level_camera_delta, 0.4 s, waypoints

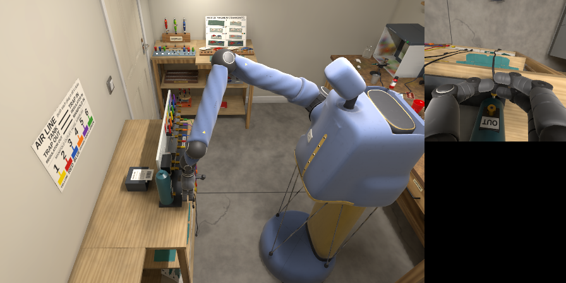R -128 1158 829, -7 100 5, 5 5 -100, 1, tips 0 -14 160, 15 7 161, -15 13 162. Base. Camera 2076, 0 69 73, 100 0 0

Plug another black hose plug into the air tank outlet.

R499501501500500500499t500515490i500488492m500486492 B500500500
